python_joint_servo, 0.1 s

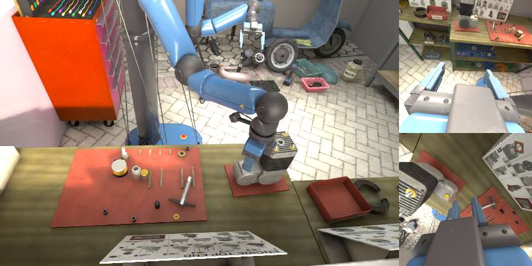R joints 25 43 67 0 -109 -19, 609 -467 224, 0 0 -100, -10 -99 0, 30. L joints 30 -6 126 63 -111 -68, 408 190 258, 33 -77 -54, -92 -39 0, 94. Torso joints 756. Base. Camera 612 -946 803, -24 65 -72, 90 43 8
right.servo_j([0.445, 0.745, 1.161, 0.005, -1.903, -0.338])
right.gripper.move(0.030)
left.servo_j([0.522, -0.106, 2.192, 1.100, -1.933, -1.181])
left.gripper.move(0.094)
torso.move(0.756)
base.move(0.000, 0.000, 0.000)

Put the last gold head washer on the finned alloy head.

right.servo_j([0.521, 0.688, 1.171, 0.005, -1.857, -0.349])
